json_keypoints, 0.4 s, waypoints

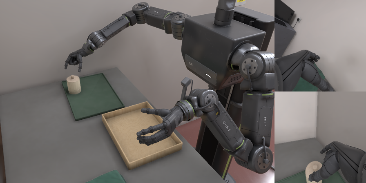R 544 -476 143, 45 38 -81, 68 -73 4, 46, tips 13 0 105, 13 79 106, 6 36 62, -8 34 56, -18 33 50. L 513 198 298, 80 -57 -19, -58 -82 5, 81, tips 13 10 103, 18 -89 104, 3 -89 105, -11 -90 102, -24 -88 86. Base. Camera 770 633 758, -40 -72 -57, -88 48 1
{"right": {"points": [490.2, -521.1, 239.7, 522.0, -451.9, 141.3, 566.8, -499.9, 144.0], "thumb": [12.8, -0.5, 104.8], "index": [12.6, 79.3, 105.6], "middle": [5.5, 36.4, 62.1], "ring": [-8.3, 33.7, 55.6], "little": [-17.9, 32.9, 49.8]}, "left": {"points": [416.9, 266.8, 321.0, 483.7, 156.9, 300.9, 541.5, 239.0, 296.0], "thumb": [12.6, 10.3, 103.3], "index": [17.8, -89.0, 104.3], "middle": [3.3, -89.5, 105.3], "ring": [-10.6, -90.1, 102.1], "little": [-23.7, -87.9, 85.7]}, "base": [0.0, 0.0, 0.000]}

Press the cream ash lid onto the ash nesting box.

{"right": {"points": [469.6, -538.6, 314.6, 500.0, -467.9, 216.3, 547.4, -518.4, 219.0], "thumb": [12.9, -3.4, 104.7], "index": [12.6, 81.5, 105.4], "middle": [5.5, 36.8, 60.9], "ring": [-8.3, 33.9, 55.4], "little": [-17.7, 33.0, 49.7]}, "left": {"points": [416.3, 267.2, 320.8, 483.1, 157.3, 300.9, 541.0, 239.5, 295.9]}, "base": [0.2, 0.3, 0.000]}
